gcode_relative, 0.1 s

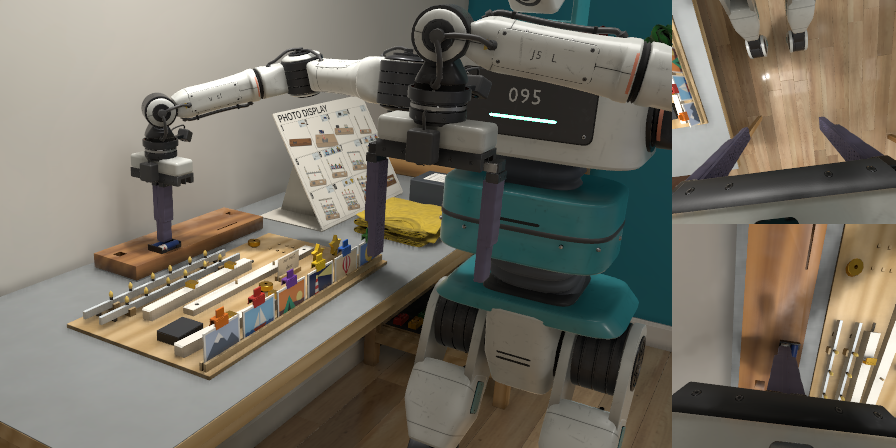R 155 -719 60, 0 0 -100, 0 100 0, 0. L 440 -4 262, 0 0 -100, 0 100 0, 128. Base. Camera 1204 331 574, -81 -49 -31, -53 85 3

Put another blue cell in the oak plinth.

G4 P0
